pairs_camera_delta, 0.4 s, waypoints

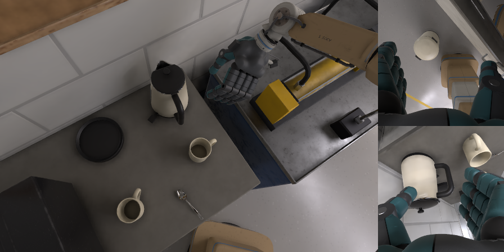R 100 -143 781, -58 48 66, 16 86 -48, 91, tips 0 -63 181, 43 54 184, 14 54 184, -14 54 184, -43 54 184. L -399 707 600, -5 31 95, 22 -92 31, 156, tips 0 97 180, 43 -93 183, 14 -93 183, -14 -93 183, -43 -93 183. Camera 932, 5 -30 -95

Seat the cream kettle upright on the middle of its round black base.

R: position x=-37 y=+63 z=+19 rotation rx=+0.6 ry=-16.6 rz=+6.0 grip=-32 thumb thumb_x=+0 thumb_y=+17 thumb_z=+0 index index_x=+0 index_y=-18 index_z=+0 middle middle_x=+0 middle_y=-18 middle_z=+0 ring ring_x=+0 ring_y=-18 ring_z=+0 little little_x=+0 little_y=-18 little_z=+0 | L: position x=+0 y=+0 z=+0 rotation rx=+0.1 ry=-0.1 rz=+0.0
